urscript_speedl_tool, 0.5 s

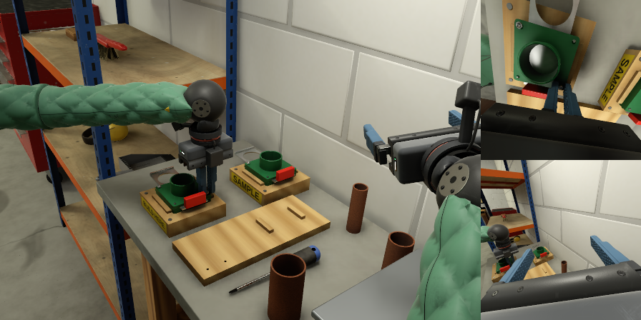R 249 252 571, 1 7 100, 98 -19 0, 110. L -67 530 838, 0 100 0, 82 0 58, 12. Base. Camera 599, 1 48 88, 100 -2 0

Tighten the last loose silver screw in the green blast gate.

speedl(in_tool([0.000, 0.000, 0.000, 0.00, 0.00, 0.00]), a=5) # right
rq_move(0) # right
speedl(in_tool([0.000, 0.001, -0.001, 0.00, 0.01, -0.86]), a=5) # left
rq_move(227) # left
set_base([0.000, 0.000, 0.000])
